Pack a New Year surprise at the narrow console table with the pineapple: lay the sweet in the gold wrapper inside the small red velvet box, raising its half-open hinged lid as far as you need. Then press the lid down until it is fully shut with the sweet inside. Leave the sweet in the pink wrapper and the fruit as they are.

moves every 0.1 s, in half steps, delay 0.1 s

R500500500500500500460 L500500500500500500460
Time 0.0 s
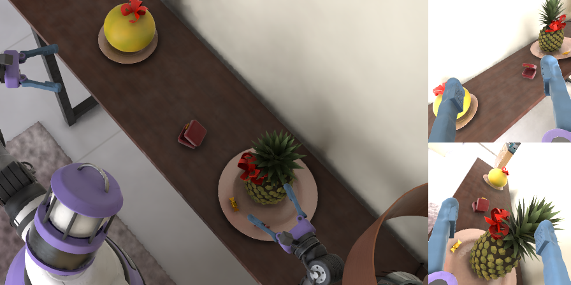C566 R559863374444516581575467558100e559912281 L427851456597516515516499401100e364920437

R497506499496502501460 L513510499501502502460
R492518497492504501460 L530524501501506508460
R486532497488506503460 L552542501501510513460
R481540497482508503470 L571558499500514517460
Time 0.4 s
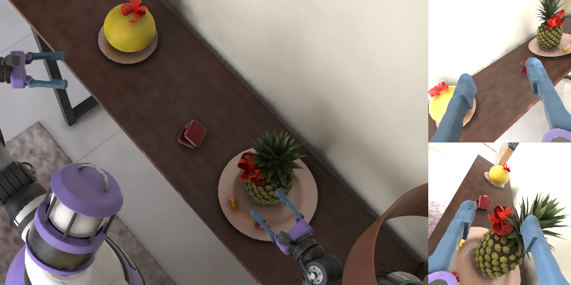C566 R557867373446519582577471557054e558913278 L434856457597522511511501401052e364921437

R481548497478510505500 L581566498501516519460
R480554497476510505500 L583570497501516519469
R478558500474510504500 L583572497501516519500
R481556506474512504500 L581574498501514519500
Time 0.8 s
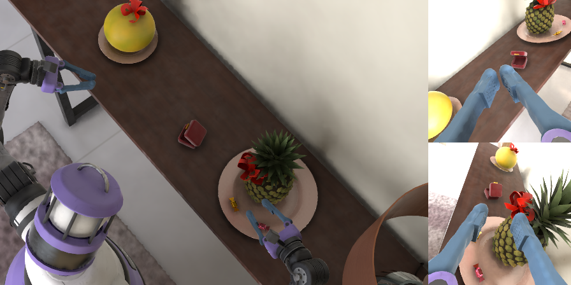C566 R553877373451531582581482555032e557913273 L450869456594534501500502400004e364921437

R480558510476512505500 L580574496500514517500
R481560512476512505500 L579574494502514516500
R482560514474512504500 L579574494502512516500
R483560517474510504500 L578574495502512514500
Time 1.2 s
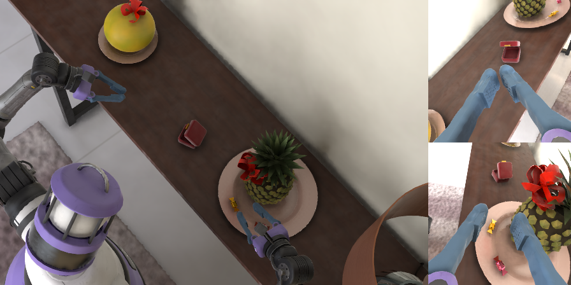C566 R549890375457544579587496550032e556913269 L468885455588546491489502401004e364916441

R486562523476510505500 L578574495502512514500e541490531
R488562529476512505500 L578574495502512514500e557504529
R489560530475512503500 L577574493501512513500
R490554530477510503500 L573572494501510513500
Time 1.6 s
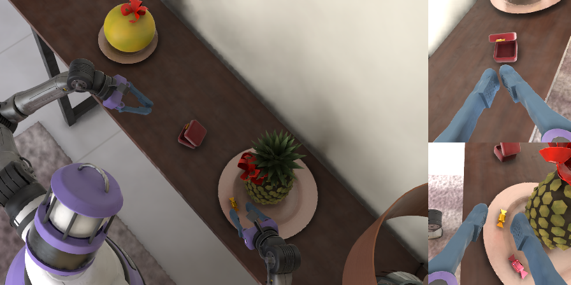C566 R545906382462559571591509541032e557914274 L487904453580557482478501402004e376915448

R493544525484508502500 L562560494500508511500
R495532519488506503500 L547544494501506508500
R496520512492504501500 L526526496
L511510500501502502500
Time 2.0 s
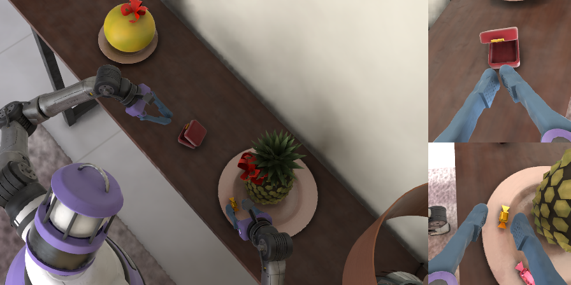C566 R544913386464565567592515535032e557914279 L497914452576562479473500404004e386918450

R500500500500500500500
L500500500
hold
R500506504 L511506496
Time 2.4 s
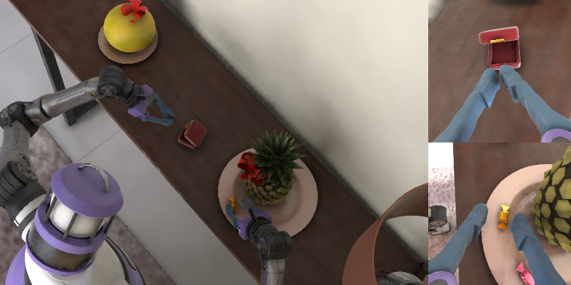C566 R544913386464565567592515535032e557915279 L498915452575562478473500404004e387918450

R502516514 L530516490500498500500
R502526521 L543522485
R500528522500498500500 L545520484
R497526519 L539506484
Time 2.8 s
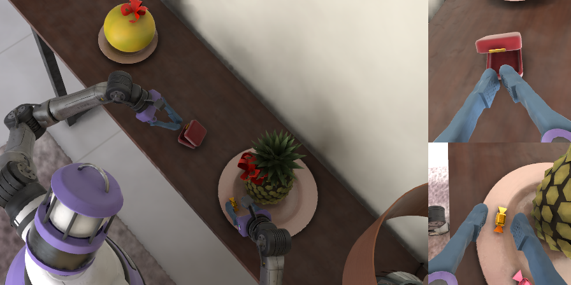C566 R544918390464565566592515536032e556916281 L506919449575562479473500404004e394921449

R498522516 L530488488
R498520512 L526478490
R495520509500500500478 L527476487
R496516506 L528480484
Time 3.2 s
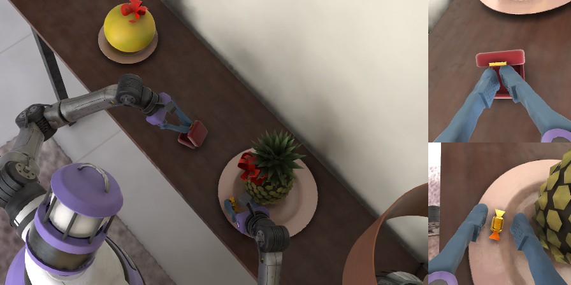C566 R543922393463565566592515536032e555918283 L512916446575562479473500404004e400921450

L531484485
R500500500 L523490488
hold
R500500500502500499495 L500500500
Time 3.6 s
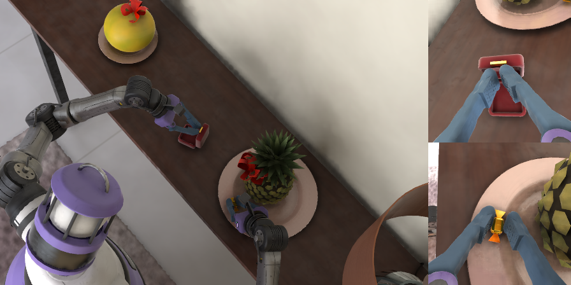C566 R543924393463565566592515536014e555919283 L517913443575562479473500404004e407920450

R500500500502500499495
hold
hold
R493480499498508501500e499500503 L481494507
R485460500497516499500 L460486518e467496503
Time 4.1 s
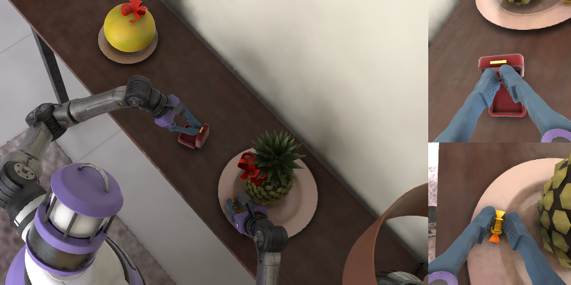C566 R543924393464565567592514536013e554919283 L517913443575562479473500404004e407920450

R474460504497520497500 L440482533
R468468511497524497500 L427484544500500500540
R457478522497530497500 L422484553500500500540
R449482529497532497500 L422484553500500500540
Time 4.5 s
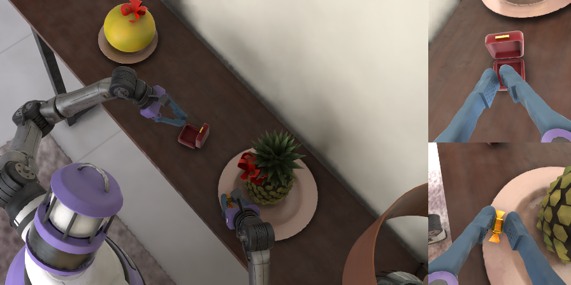C566 R538916394475567570597514522013e555918285 L505909450576562479474500404004e396917451

R446486537497534497500 L424486552500500500540e436482498
R447488541497536497500 L430488550500500500540
R447488545497536497500 L445492540500500500540
R449488549498534494500 L464494528500500500540
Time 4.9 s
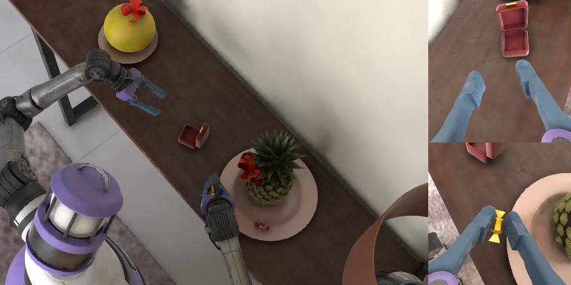C566 R526913402495569572599512495013e553919300 L488906462576562480474500403044e381913451

R449490555496534495500 L483496516499500503540
R449492560497536497500e461474606 L495498504501500502519
R448492564497536497500e473446604 L500500500500500500500
R450492568497534497500e478420601
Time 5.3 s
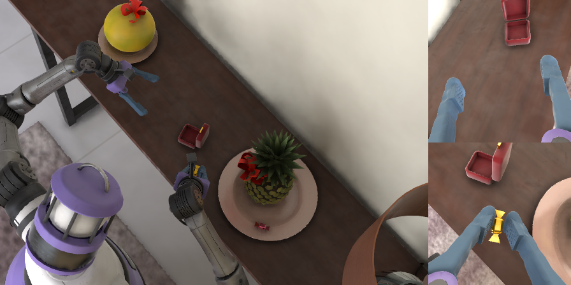C566 R515911414516571569595508469013e546916323 L483905466576562480474500403100e377911451

R450494574497534497500e469408601
R453496577497534497500e454410594
R464498571497530497500e450416578
R479504560497526497500e453426560
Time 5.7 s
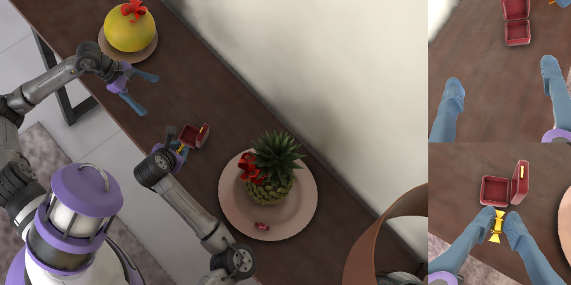C566 R504909431536572559583504444013e538897345 L483905466576562480474500403100e377911451

R501512551497526499500e461442542
R520518544497524499500e469450530
R531520533498520501500e481460518
R531518522500516500500e492470507
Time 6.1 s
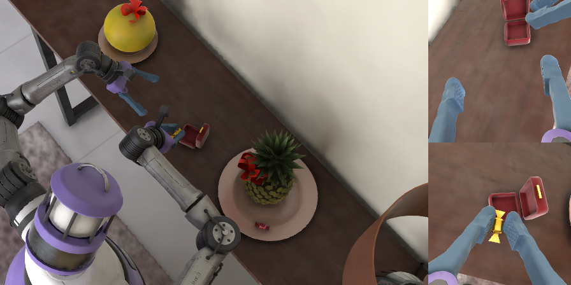C566 R504911443550572549570500428013e528883356 L483905466576562480474500403100e377911451

R519512510e499484503
hold
hold
hold
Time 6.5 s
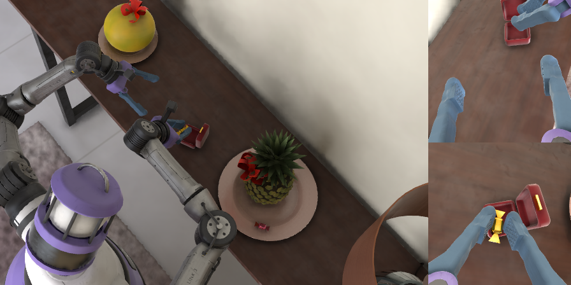C566 R508914445553572545565500424013e527878357 L483905466576562480474500403100e377911451

R512512502497500499500
R524522506494500496500
R528526506494498496500
R523526504495498498500
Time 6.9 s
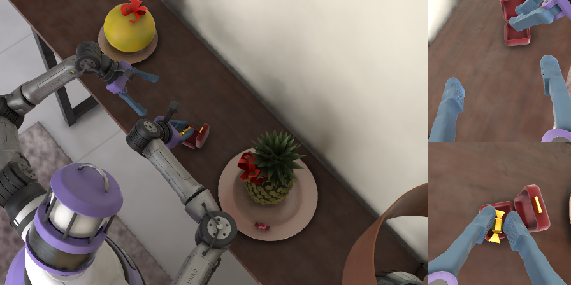C566 R511916446554572543564497424013e527879357 L483905466576562480474500403100e377911451

R516526502
R507524501499500498500
R502522499
R500518500500500500510
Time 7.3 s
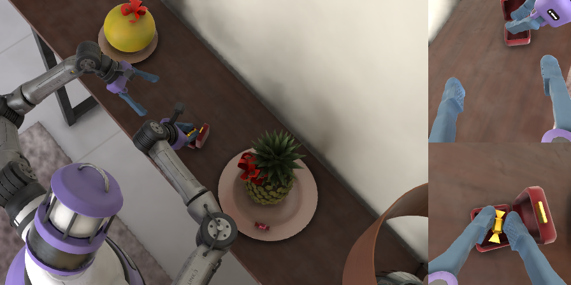C566 R514922447555572542565495424013e528881356 L483905466576562480474500403100e377911451

R500512500500500500507
hold
hold
R500498500
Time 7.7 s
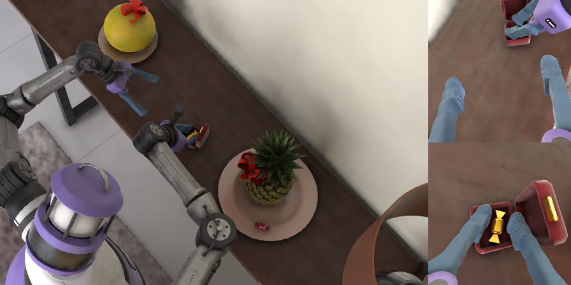C566 R514924447555572542565494424023e528883356 L483905466576562479474500403100e377911451

R500486500
R498470501
R494458502
R489450504500498500500
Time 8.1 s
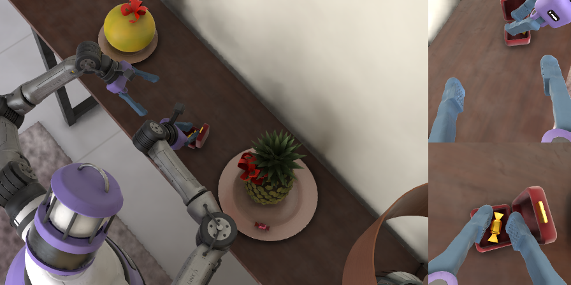C566 R514919447555572542565495424020e528880357 L483905466576562479474500403100e377911451

R491442506504492499500
R495436504506488498500
R499446503506488498500
R499462503506490498500
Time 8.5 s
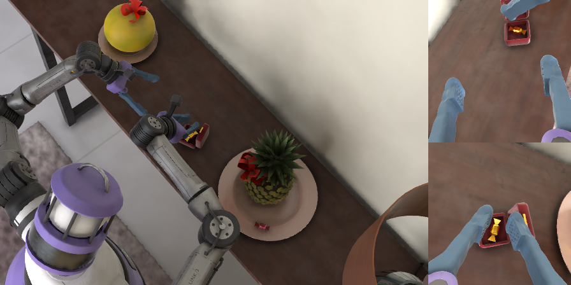C566 R512907448553570548570496428020e529875356 L483905466576562479474500403100e377911451

R501482502
hold
R500500500
hold
R504500499
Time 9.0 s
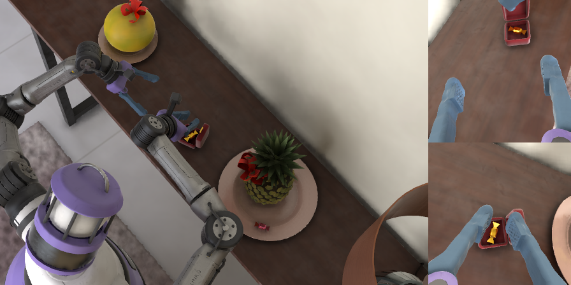C566 R512904448552569551572496431020e531873355 L483905466576562479474500403100e377911451

R519500488504494499500
R537500474506488498500
R557502460509482496500
R567502452512476497500
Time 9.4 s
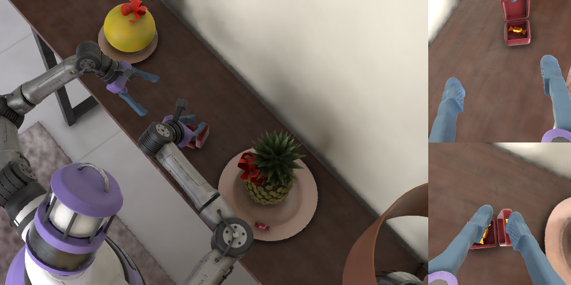C566 R520904443549565558578498437020e542874347 L483905466576562479474500403100e377911451

R562504456510478498500
R550508465507484497500
R529518480506490498500
R510526494502494499500
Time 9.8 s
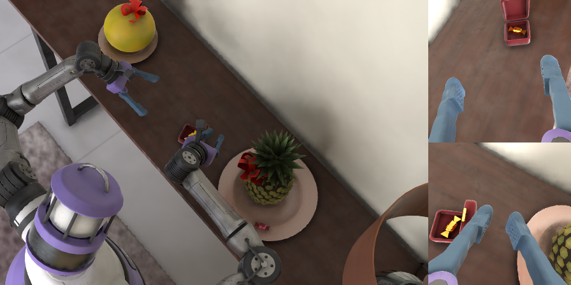C566 R531906435542560568585500448020e555877332 L483905466576562479474500403100e377911451

R489524504
R473516513
R464508517
R460506518
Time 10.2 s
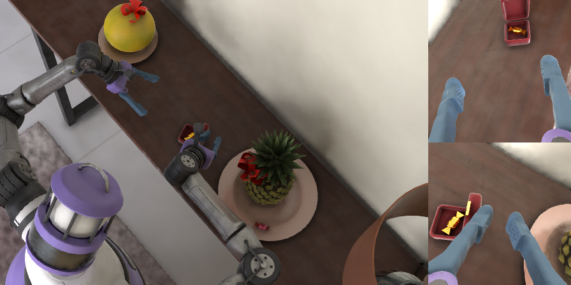C566 R527909436541560569586500449020e553879334 L483905466576562479474500403100e377911451

R461510520
R461514522
R465520521
R470524521
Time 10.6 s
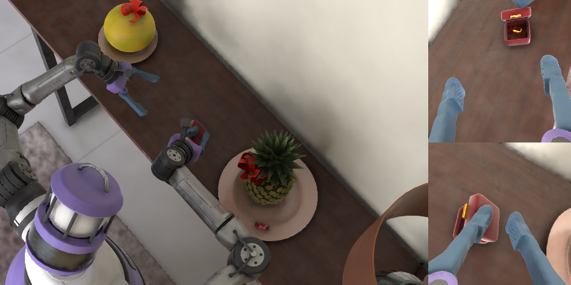C566 R518912441541560568586500449020e548881341 L483905466576562480474500403100e377911451

R477526518
R484524513
R489522509
R493518505
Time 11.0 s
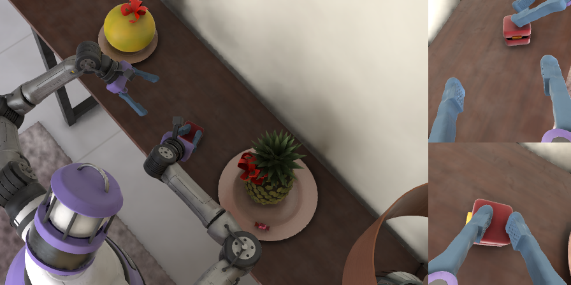C566 R514917444541560568586500448020e543884345 L483905466576562480474500403100e377911451

R497510503
hold
hold
R497488497
R496470491500500500540
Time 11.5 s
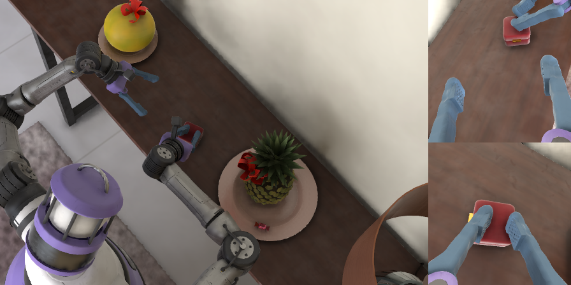C566 R513919445541560569586500448020e542885346 L483905466576562480474500403100e377911451

R502454478500500500540
R504450462500500500540
R507444448500500500540
R507442441500500500540
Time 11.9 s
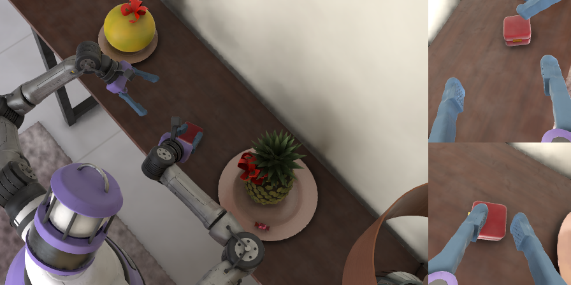C566 R513910440541560569586500449045e545881343 L483905466576562479474500403100e377911451

R508442439500500500539e529464471
R507448443
R506460457
R504472473
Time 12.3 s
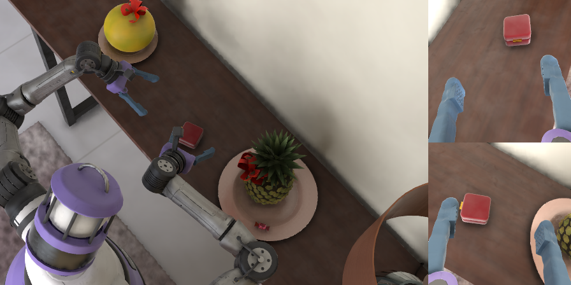C566 R515897426541560569586500449100e553873335 L483905466576562479474500403100e377911451

R503484486
hold
hold
hold
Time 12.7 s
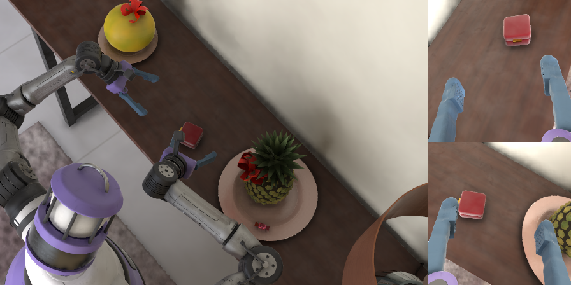C566 R515894423541560569586500449100e554872334 L483905466576562479474500403100e377911451

hold
hold
hold
hold
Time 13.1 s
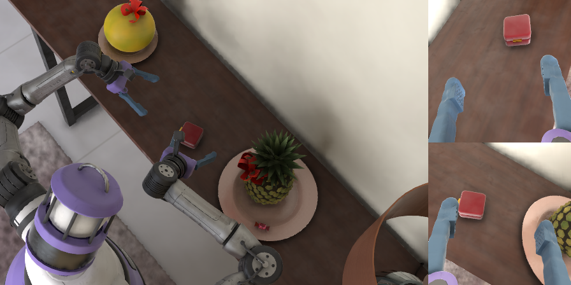C566 R515894423541560569586500449100e554872334 L483905466576562479474500403100e377911451

hold
hold
hold
hold
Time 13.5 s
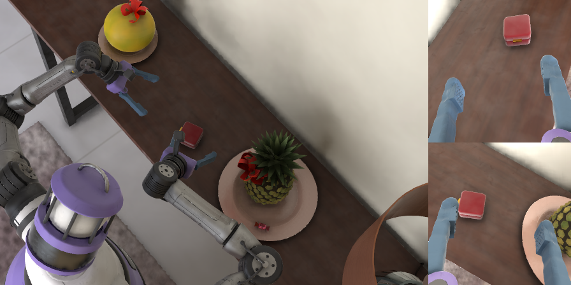C566 R515894423541560569586500449100e554872334 L483905466576562479474500403100e377911451

done
